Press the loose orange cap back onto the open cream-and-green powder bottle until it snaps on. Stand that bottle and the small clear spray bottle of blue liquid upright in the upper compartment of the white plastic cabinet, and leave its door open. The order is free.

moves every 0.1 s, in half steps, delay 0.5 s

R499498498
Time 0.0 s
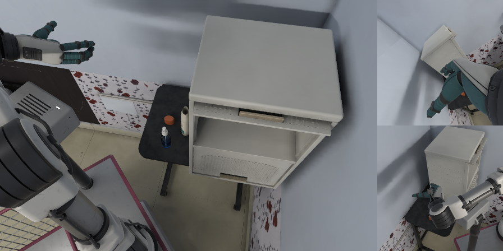C559 R418622392535534587586525456096t515488623i521606624m504606625r487607622e434588287

hold
Ri501500500r500489501
Ri502500500m501500500r500458494
Rm502500500r502436467
Rm502500500r503447447
Ri501500500r502475456
Rr501495477
Rr500499493
Rt500501500i500499500m500499500r500500495
R506504505502500503500t500512501i500485501m500488500r500501496
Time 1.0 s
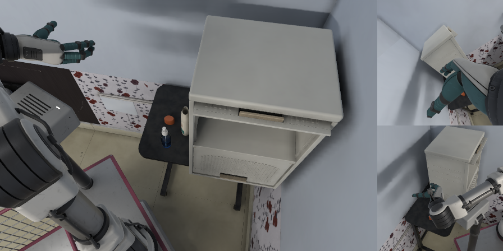C559 R418622392535534587586525456096t515488623i522605624m504606625r487580621e434588287

R522514516506500508500
R541528529509502513500t500514501i500487500m500488500
R558540542513502521500t500512500i500489500m500488500
R571548550515502524500t500513500i500488500m500488500
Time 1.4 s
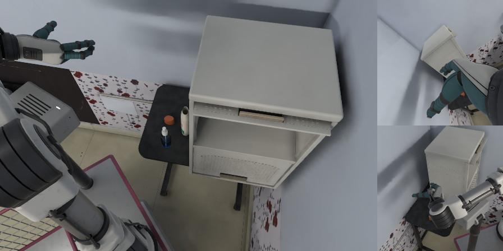C559 R418622392535534587586525456096t515488623i524605624m506606625r490539571e434588287

R577552551517502527500t500512500i500495500m500488500
R574556547517502527500t500505500i500495500m500495500
R576562546516502528500t500503500m500495500
R572566541514502527500t500503500i500497500m500498500
